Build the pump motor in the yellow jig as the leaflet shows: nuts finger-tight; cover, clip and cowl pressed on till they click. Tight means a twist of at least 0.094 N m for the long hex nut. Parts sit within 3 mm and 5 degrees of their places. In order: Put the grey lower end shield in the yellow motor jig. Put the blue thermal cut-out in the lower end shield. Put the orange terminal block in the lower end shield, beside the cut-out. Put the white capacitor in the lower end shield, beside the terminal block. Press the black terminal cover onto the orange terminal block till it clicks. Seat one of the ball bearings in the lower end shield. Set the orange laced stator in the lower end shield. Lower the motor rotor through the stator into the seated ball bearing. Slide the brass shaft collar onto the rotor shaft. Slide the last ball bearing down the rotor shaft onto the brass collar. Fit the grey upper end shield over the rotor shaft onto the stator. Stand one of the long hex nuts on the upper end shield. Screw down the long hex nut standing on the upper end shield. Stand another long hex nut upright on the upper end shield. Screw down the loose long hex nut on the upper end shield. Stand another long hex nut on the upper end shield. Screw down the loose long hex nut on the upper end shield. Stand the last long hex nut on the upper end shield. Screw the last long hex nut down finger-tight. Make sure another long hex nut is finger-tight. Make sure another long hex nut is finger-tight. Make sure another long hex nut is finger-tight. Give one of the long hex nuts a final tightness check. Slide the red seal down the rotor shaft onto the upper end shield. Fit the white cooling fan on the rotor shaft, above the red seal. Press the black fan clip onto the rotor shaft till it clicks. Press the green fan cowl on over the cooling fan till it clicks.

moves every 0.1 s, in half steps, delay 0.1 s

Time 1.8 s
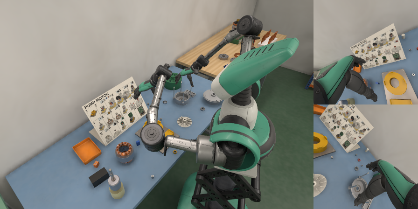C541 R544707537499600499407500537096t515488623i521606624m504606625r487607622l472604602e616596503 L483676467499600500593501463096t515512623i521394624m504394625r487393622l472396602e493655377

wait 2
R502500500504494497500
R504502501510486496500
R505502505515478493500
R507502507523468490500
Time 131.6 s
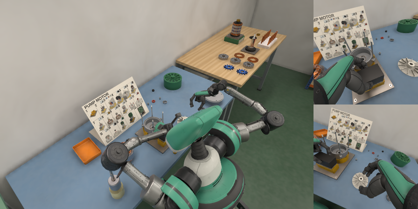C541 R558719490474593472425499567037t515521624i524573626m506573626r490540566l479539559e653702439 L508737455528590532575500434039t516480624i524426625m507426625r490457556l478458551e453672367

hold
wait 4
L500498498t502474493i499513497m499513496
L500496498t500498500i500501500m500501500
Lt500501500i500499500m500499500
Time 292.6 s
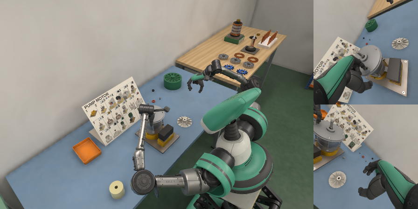C541 R558698508500600500415500552047t515516624i524578626m506578625r490540566l479539559e649697512 L487711453501600500506500400024t515478625i514422626m506456575r490459566l479461560e480694350

L509500505i501506500
L511500502i501507500
L512500500i501507500
L514498496i500507499
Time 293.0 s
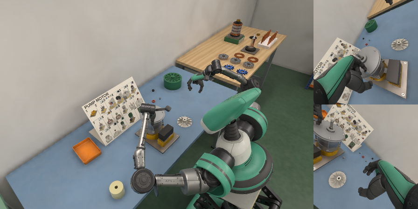C541 R558698508500600500415500552047t515516624i524578626m506578625r490540566l479539559e649697511 L489711454501600500506500400023t515478625i515425626m506456575r490459566l479461560e480693351

L511498494i500508499
L509498491
L508498487i501509499
L505498483i501510498
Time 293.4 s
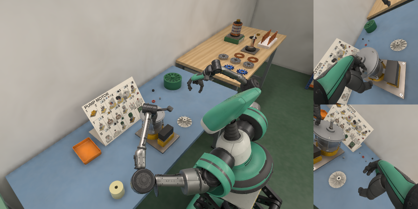C541 R558698508500600500415500552047t515516624i524578626m506578625r490540566l479539559e649697512 L491711453501600500506500400023t515478625i514425626m506456575r490459566l479461560e480693351

L499498484
L493500485i501509498
L492500485i500504499
L490500487
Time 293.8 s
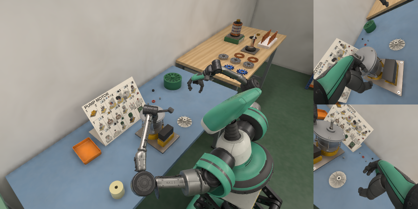C541 R558698508500600500415500552047t515516624i524578626m506578625r490540566l479539559e649697511 L491711450501600500505500400018t515478625i516435624m506456575r490459566l479461560e480694349

L489500492i499498501
L489500496i499495501
L489500498i499494501
L488500502i499493501
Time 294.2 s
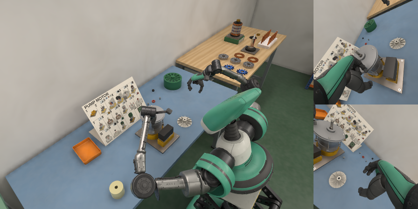C541 R558698508500600500415500552047t515516624i524578626m506578625r490540566l479539559e648697511 L489711449501600500506500400018t515478625i516435624m506456575r490459566l479461560e481694347

L486502504i499492501
L489502510
L494502511i499492501e500494510
L498502514i499492501e500492510
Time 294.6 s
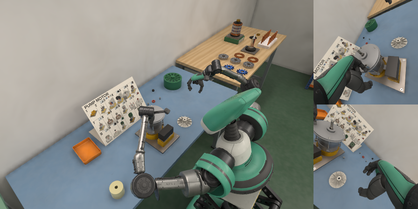C541 R558698508500600500415500552047t515516624i524578626m506578625r490540566l479539559e648697511 L487711449501600501506501400019t515478625i515432625m506456575r490459566l479461560e481695347

L502502514i499492501
L505500515i500494501
L506498513
L508498511
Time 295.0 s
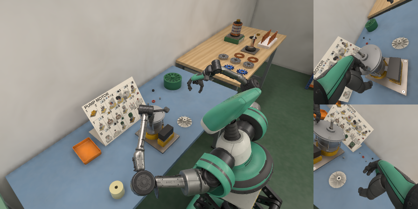C541 R558698508500600500415500552047t515516624i524578626m506578625r490540566l479539559e649697511 L486711452501600500506500400023t515478625i514424626m506456575r490459566l479461560e480694349

L511500506i501501500
L511500506i500504500
L511500502i500505499
L512500500i500506499
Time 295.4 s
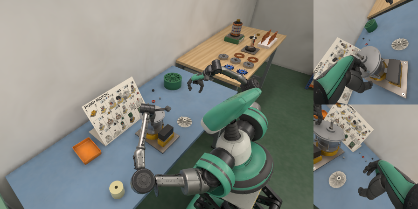C541 R558698508500600500415500552047t515516624i524578626m506578625r490540566l479539559e649697511 L488711454501600500506500400023t515478625i515424626m506456575r490459566l479461560e480693351

L514498496i501506499
L513498492i501507499
L510498488i501508499
L508498487
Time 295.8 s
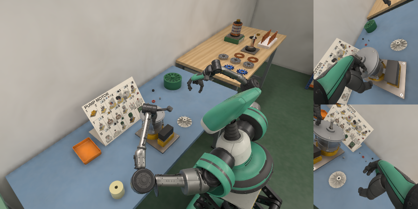C541 R558698508500600500415500552047t515516624i524578626m506578625r490540566l479539559e649697511 L491711453501600500506500400023t515478625i514424626m506456575r490459566l479461560e480693351

L504498485i501509499
L497498484i501510499
L493500485
L492500485i500505499
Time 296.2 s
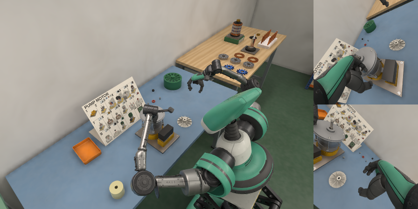C541 R558698508500600500415500552047t515516624i524578626m506578625r490540566l479539559e649697511 L492711451501600500505500400019t515478625i516432625m506456575r490459566l479461560e480693349

L488500490
L487500492i499499500
L489500496i499497500
L489500498i499495501
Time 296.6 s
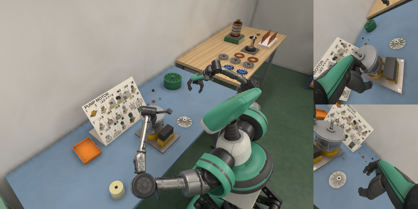C541 R558698508500600500415500552047t515516624i524578626m506578625r490540566l479539559e649697511 L490711449501600500506500400017t515478625i516435624m506456575r490459566l479461560e481694347

L488500502i499494501
L486502504i499493501
L491502509i499493501
L494502511i499492501
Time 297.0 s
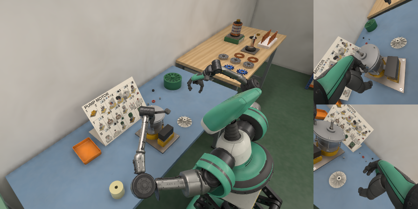C541 R558698508500600500415500552047t515516624i524578626m506578625r490540566l479539559e649697511 L487711449501600501506501400018t515478625i515433625m506456575r490459566l479461560e481694347

L498502512i499492501
L502502514i499492501
L505500515i500493501
L507500515i500496500
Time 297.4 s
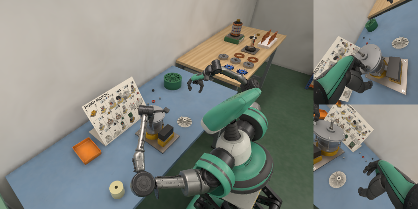C541 R558698508500600500415500552047t515516624i524578626m506578625r490540566l479539559e649697511 L486711451501600500506500400021t515478625i514427626m506456575r490459566l479461560e480694349

L510500511
L511500506i500501500
L511498504i501503500
L512498502i501504500
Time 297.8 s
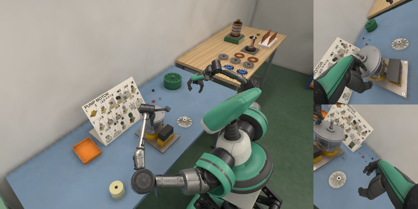C541 R558698508500600500415500552047t515516624i524578626m506578625r490540566l479539559e649697511 L488711454501600500506500400023t515478625i514424626m506456575r490459566l479461560e480694351

L512500498i501505500
L514500496i501506499
L511500492i501507499
L508498489i500507499e502496488
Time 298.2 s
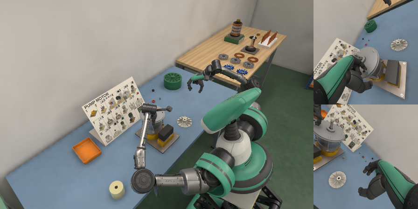C541 R558698508500600500415500552047t515516624i524578626m506578625r490540566l479539559e649697511 L490711454501600500506500400023t515478625i515425626m506456575r490459566l479461560e480694351

L506498485i500507499e504492485
L502498486i500508499e502500488
L497498484i500509499e502502486
L493500485i500509499
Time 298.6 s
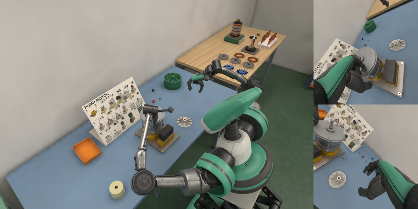C541 R558698508500600500415500552047t515516624i524578626m506578625r490540566l479539559e649697511 L492711452501600500505500400021t515478625i516428625m506456575r490459566l479461560e480693349

L490500487
L489500492i499502499
L487500494i499498500
L487500496i499496501
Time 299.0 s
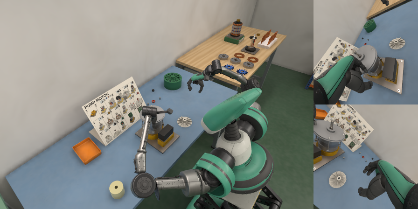C541 R558698508500600500415500552047t515516624i524578626m506578625r490540566l479539559e649697511 L490711449501600500506500400017t515478625i516436624m506456575r490459566l479461560e481694347

L488500500i499495501
L488500502i499494501
L489502506i499493501
L491502509i499492501
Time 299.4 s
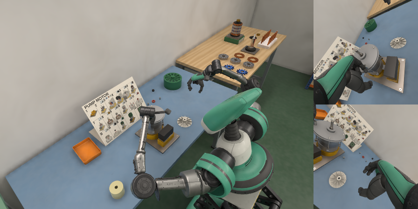C541 R558698508500600500415500552047t515516624i524578626m506578625r490540566l479539559e649697511 L488711449501600501506500400018t515478625i515435625m506456575r490459566l479461560e481694346

L494502513i499491501
L498502514i499490501
L502500514
L506500513i500494500
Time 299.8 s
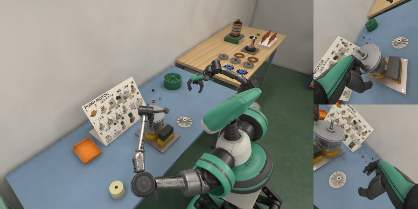C541 R558698508500600500415500552047t515516624i524578626m506578625r490540566l479539559e649697511 L486711451501600500506500400021t515478625i514427625m506456575r490459566l479461560e480694348

L508498513i501498500
L510498511i501500500
L509498507i501502500
L511500504i500503500
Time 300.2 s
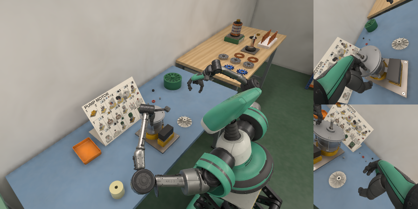C541 R558698508500600500415500552047t515516624i524578626m506578625r490540566l479539559e649697511 L488711453501600500506500400023t515478625i515423626m506456575r490459566l479461560e480694351

Li500504500
Li500505500
Li501506500
Li501506499
Li501507499
Li500507499
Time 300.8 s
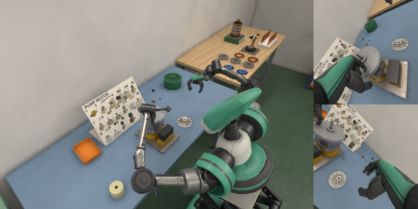C541 R558698508500600500415500552047t515516624i524578626m506578625r490540566l479539559e649697511 L489711454501600500506500400022t515478625i515426626m506456575r490459566l479461560e480693351

Li500508499
hold
Li501509499
L501498496
L501496496i501509499
L505496495i501510498
L509496494
L513498492i501511498
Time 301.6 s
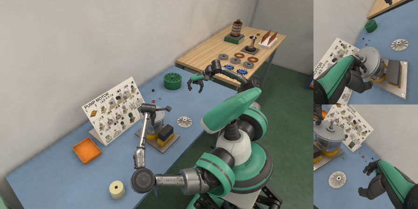C541 R558698508500600500415500552047t515516624i524578626m506578625r490540566l479539559e649697511 L489711454501600500506500400022t515478625i515426626m506456574r490459566l479461560e480693351

L510498488
L508498485i502511498
L505498483i502512498
L501498484i501511498
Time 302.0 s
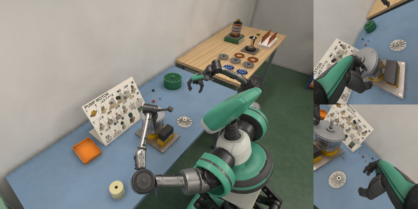C541 R558698508500600500415500552047t515516624i524578626m506578625r490540566l479539559e649697511 L492711453501600500505500400021t515478625i516429625m506456574r490459566l479461560e480693350

L495500485
L494500487i499500500
L494500491i499493502
L493498493i499492502
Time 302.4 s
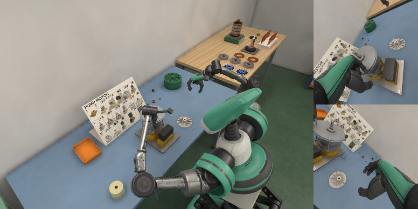C541 R558698508500600500415500552047t515516624i524578626m506578625r490540566l479539559e649697511 L491711450501600500506500400016t515478625i516437624m506456574r490459566l479461560e481694348

L491500493i499493501
L489500496i499494501
L486500500i499494501
L485500505i499493501
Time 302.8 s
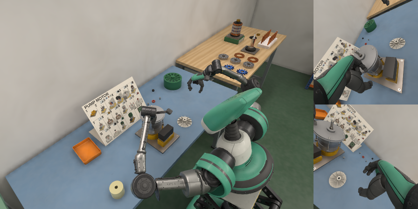C541 R558698508500600500415500552047t515516624i524578626m506578625r490540566l479539559e649697511 L489711449501600501506500400019t515478625i516433625m506456575r490459566l479461560e481694347

L487502508i498493500
L492502511i498492500
L494502513i498491500
L498502514
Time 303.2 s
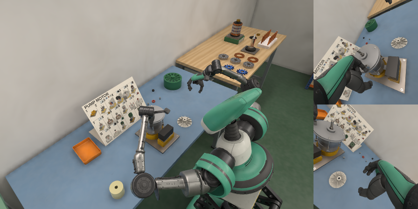C541 R558698508500600500415500552047t515516624i524578626m506578625r490540566l479539559e649697511 L487711450501600501506501400019t515478625i515431625m506456575r490459566l479461560e481694347

L504502514i500492501
L506500513e500490512
L508498511i501499501
L509498509i501502500
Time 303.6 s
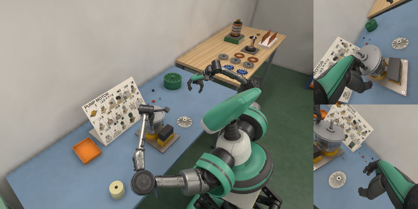C541 R558698508500600500415500552047t515516624i524578626m506578625r490540566l479539559e649697511 L487711452501600500506500400024t515478625i514422626m506456575r490459566l479461560e480694350

L511498506i501505500
L511500504i501506499
L512500500i501507499
L512498496i500507499
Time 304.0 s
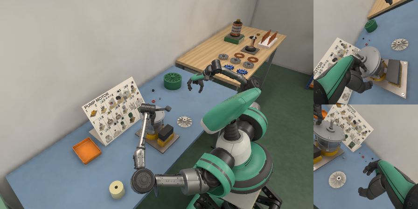C541 R558698508500600500415500552047t515516624i524578626m506578625r490540566l479539559e648697512 L489711454501600500506500400023t515478625i515424626m506456575r490459566l479461560e480693351

L511498494i500507499
L509498491i500508499
L508498487i501509499
L506498485
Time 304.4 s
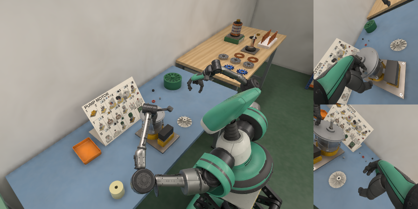C541 R558698508500600500415500552047t515516624i524578626m506578625r490540566l479539559e648697512 L491711453501600500506500400023t515478625i514425626m506456575r490459566l479461560e480693351

L501500484i501510499
L495500485i501510499
L492500485i500508499
L490498487i499503499
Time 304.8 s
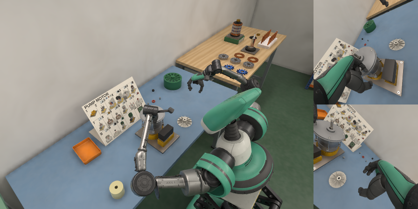C541 R558698508500600500415500552047t515516624i524578626m506578625r490540566l479539559e649697512 L492711450501600500506500400018t515478625i516435625m506456575r490459566l479461560e481693348

L491500491i499498500
L491500495i499494501
L489500498i500494501
L488498500i500493501
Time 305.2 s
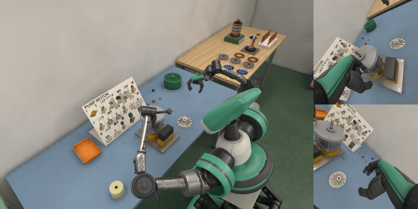C541 R558698508500600500415500552047t515516624i524578626m506578625r490540566l479539559e648697512 L490711449501600500506500400018t515478625i516435625m506456575r490459566l479461560e481694347

L486500504i499493501
L489502508i499492501
L494502511
L496502513i499491501
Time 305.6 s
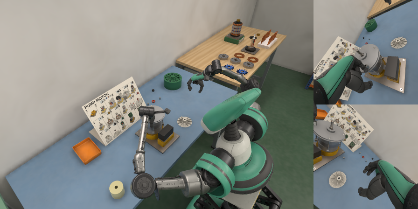C541 R558698508500600500415500552047t515516624i524578626m506578625r490540566l479539559e648697512 L487711449501600501506501400019t515478625i516433625m506456575r490459566l479461560e481694347

L498502514
L503502516i499490501
L507502517i499490501
L510500515
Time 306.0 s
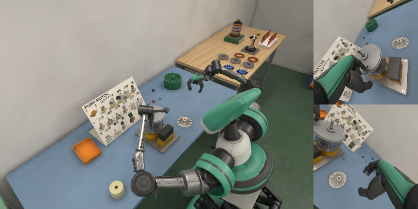C541 R558698508500600500415500552047t515516624i524578626m506578625r490540566l479539559e648697512 L486711452501600500506500400022t515478625i514426626m506456575r490459566l479461560e480694349

L511498508
L511498504i501504500
L511500502i501506500
L510500500i501507499
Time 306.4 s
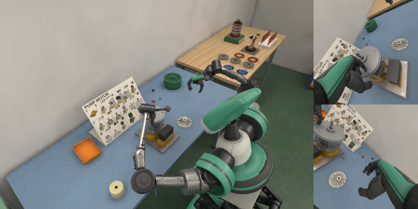C541 R558698508500600500415500552047t515516624i524578626m506578625r490540566l479539559e649697512 L489711454501600500506500400023t515478625i515423626m506456575r490459566l479461560e480694351

L512500498i501507499
L511498494
L510498488i501507499
L510498486i501508499
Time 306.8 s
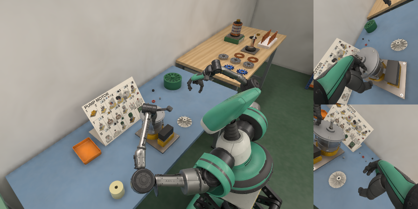C541 R558698508500600500415500552047t515516624i524578626m506578625r490540566l479539559e648697512 L490711454501600500506500400023t515478625i515424626m506456575r490459566l479461560e480694351

L506498485i500510499
L499498484i500508499
L493500485e503496483
L492500485i499505499
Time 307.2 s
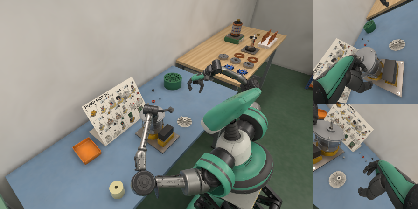C541 R558698508500600500415500552047t515516624i524578626m506578625r490540566l479539559e649697511 L492711451501600500505500400019t515478625i516432625m506456575r490459566l479461560e480694349

L490500489
L491502493i499499500
L489500496i500496501
L489498498i500494501
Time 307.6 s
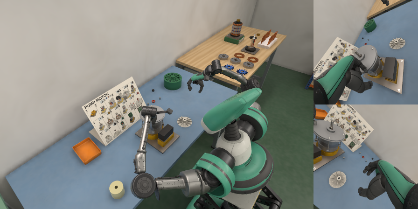C541 R558698508500600500415500552047t515516624i524578626m506578625r490540566l479539559e649697511 L490711449501600500506500400018t515478625i515435624m506456575r490459566l479461560e481694347

L488498502i499493501
L488500504i499493501
L491502508
L494502511i499492501
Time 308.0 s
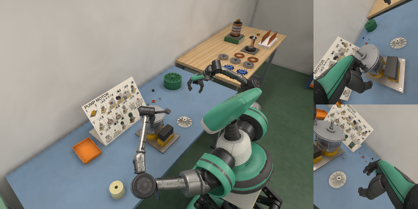C541 R558698508500600500415500552047t515516624i524578626m506578625r490540566l479539559e649697511 L488711449501600501506500400019t515478625i515433625m506456575r490459566l479461560e481694347

L496502515
L501502516i499492500
L505500515i500493500
L506500513i500494500
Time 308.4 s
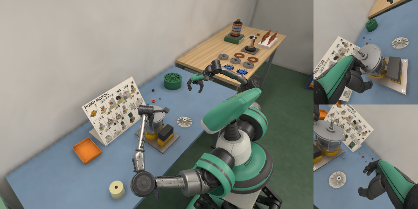C541 R558698508500600500415500552047t515516624i524578626m506578625r490540566l479539559e649697511 L486711451501600500506500400021t515478625i514427625m506456575r490459566l479461560e480694349

L510500511
L511500506i500501500
L511500506i500502500
L509498505i501504500
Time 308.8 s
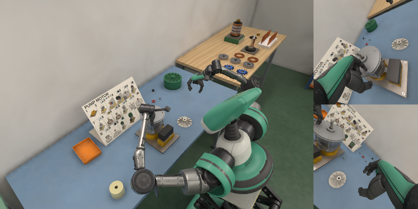C541 R558698508500600500415500552047t515516624i524578626m506578625r490540566l479539559e649697511 L488711453501600500506500400024t515478625i514423625m506456575r490459566l479461560e480693351

Li501505500
Li501505500
Li500505500
Li500506500
hold
Li501506499
Li501507499
hold
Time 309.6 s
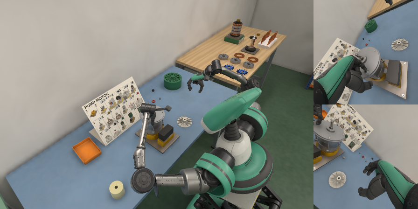C541 R558698508500600500415500552047t515516624i524578626m506578625r490540566l479539559e649697511 L489711454501600500506500400022t515478625i515426626m506456574r490459566l479461560e480693352

Li501507499
Li501508499
Li500508498
hold
L501498496i500509498
L501496496
L501494496
hold
L499492496i502510498
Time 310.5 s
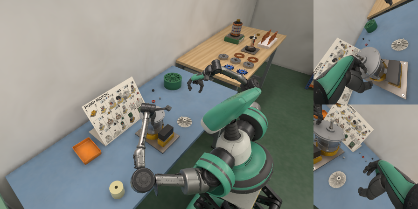C541 R558698508500600500415500552047t515516624i524578626m506578625r490540566l479539559e649697511 L489711454501600500506500400022t515478625i514427625m506456575r490459566l479461560e480693352

L499488496
L501482496
L501480496i501510498
L501478496i501510498
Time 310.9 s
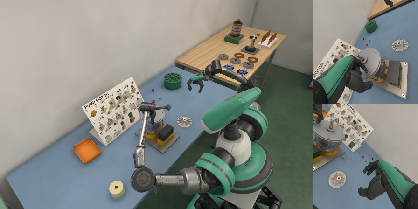C541 R558698508500600500415500552047t515516624i524578626m506578625r490540566l479539559e649697511 L489709454501600500506500400020t515478625i516429625m506456574r490459566l479461560e480693352

L499486496i500505500
Li499496501
Li499493502
Li499493501
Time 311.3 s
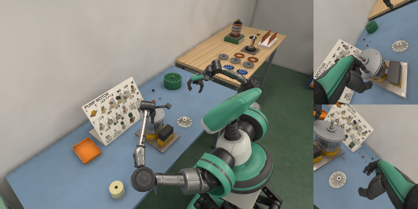C541 R558698508500600500415500552047t515516624i524578626m506578625r490540566l479539559e649697511 L489706454501600500506500400018t515478625i516434625m506456575r490459566l479461560e480692352

L502496498
L498486488500494500500
L494472477500488500500
L487458456500478500500
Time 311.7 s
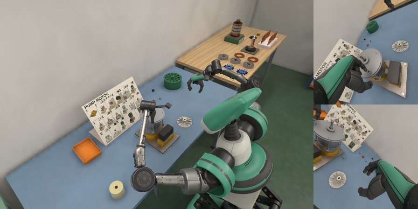C541 R558698508500600500415500552047t515516624i524578626m506578625r490540566l479539559e649697511 L488705452501600500508500400020t515478625i515429625m506456575r490459566l479461560e480691352

L484450440500470500500e513480455
L480448426500464500500
L479444422498462500500
L477444421498462500500
